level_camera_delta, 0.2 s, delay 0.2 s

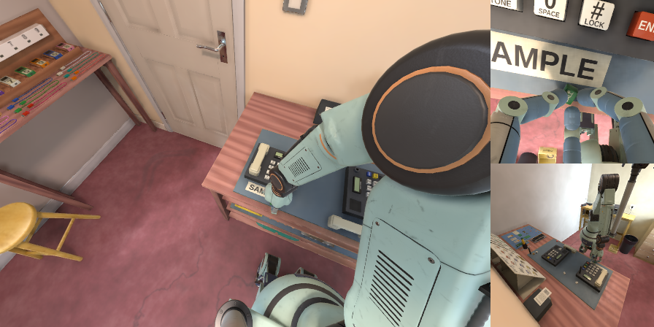R 112 674 197, 0 100 0, 75 0 -66, 12, tips 0 -15 146, 13 8 146, -12 7 147. Base. Camera 1508, 0 88 48, 100 0 0

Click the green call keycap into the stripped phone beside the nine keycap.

R500500500500500500488t500506501i494496500m507496500 B500500500
